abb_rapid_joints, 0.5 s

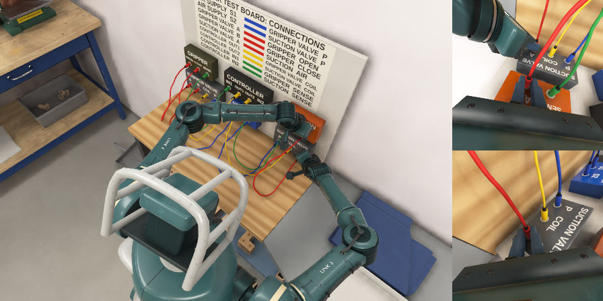R joints 89 17 -110 69 -91 22 -111, 651 19 76, 51 55 -66, 2 76 65, 12. L joints 100 16 -95 69 81 -66 57, 651 39 208, 49 -16 -86, 3 99 -17, 12. Torso joints 404. Base. Camera -76 -231 1105, 44 39 -81, 65 -76 -1
T_ROB_R: MoveAbsJ [88.5,17.2,-110.3,69.0,-90.5,21.9,-111.5], vmax, fine, tool0;
T_ROB_R: g_MoveTo 12.4;
T_ROB_L: MoveAbsJ [99.6,16.4,-95.2,69.1,80.7,-65.7,57.2], vmax, fine, tool0;
T_ROB_L: g_MoveTo 12.4;
Set_torso [404.2];
Set_base [0.0,0.0,0.0];

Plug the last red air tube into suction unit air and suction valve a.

T_ROB_R: MoveAbsJ [88.6,17.4,-110.4,69.3,-90.8,21.8,-111.1], vmax, fine, tool0;
T_ROB_R: g_MoveTo 24.4;
T_ROB_L: MoveAbsJ [99.6,16.5,-95.2,69.3,80.7,-65.7,57.3], vmax, fine, tool0;
T_ROB_L: g_MoveTo 24.4;
Set_base [-0.3,0.0,0.0];
